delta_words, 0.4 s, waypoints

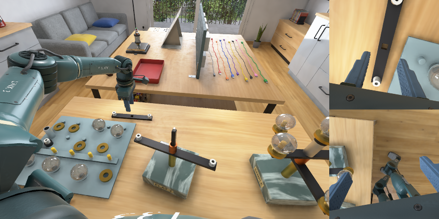R 530 206 -24, 0 100 -1, 18 -1 -98, 110. L -165 497 579, -1 100 0, -11 0 -99, 45. Base. Head 28 42. Camera 577, 0 67 74, 100 0 0

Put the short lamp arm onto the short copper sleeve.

R right 0 L down 67 near 1 tipaway 0 B500500500
